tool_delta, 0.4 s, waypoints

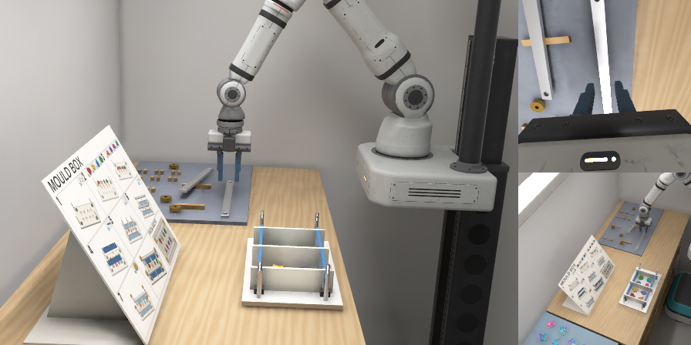R -63 467 1652, 0 100 0, 100 0 0, 32. Base. Camera 537, 1 27 96, 100 -4 0

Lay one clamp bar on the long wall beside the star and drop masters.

R469500545500500500500 B500500500
